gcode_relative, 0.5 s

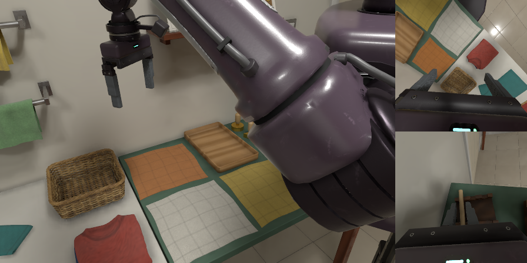R 338 -786 54, -12 -64 -76, -92 35 -15, 21. L 512 -17 406, 0 0 -100, 0 100 0, 110. Base. Camera 102 451 648, 40 -76 -51, -89 -45 -4

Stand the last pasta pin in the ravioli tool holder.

T1 G91 G1 X0.2 Y-1.1 Z-11.9 A-0.4 B-0.2 C-0.5 S20.6
